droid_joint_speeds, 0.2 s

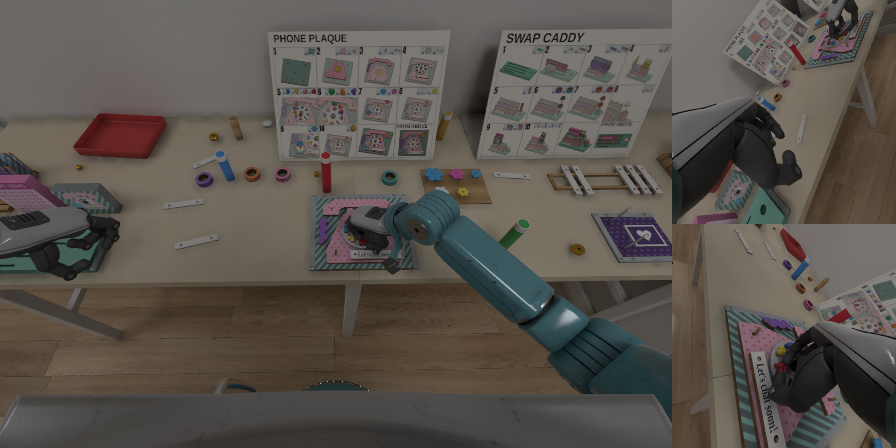R joints 27 21 -44 97 30 -61 -1, 454 -62 802, 1 0 -100, 71 71 1, 6, tips 18 31 107, 18 59 108, 7 45 62. L joints 47 102 -71 127 81 -25 -2, 345 383 947, 0 1 -100, -86 50 0, 12, tips 17 -27 106, 18 -66 108, 6 -43 74. Torso joints 345. Base. Head 0 57. Camera 125 0 1387, 54 0 -84, 0 -100 0

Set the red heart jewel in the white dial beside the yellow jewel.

[0.00, 0.00, 0.00, 0.00, 0.00, 0.00, 0.00, 0.88, 0.000, -0.013, -0.005, -0.006, 0.017, -0.001, 0.000, 0.000, 0.000, 0.00, 0.00, 0.00, 0.00, 0.00, 0.00, 0.00, 0.87, 0.000, 0.000, 0.000, 0.000, 0.000, 0.000, 0.000, 0.000, 0.000, 0.000, 0.000, 0.000, 0.00, 0.00, 0.00]
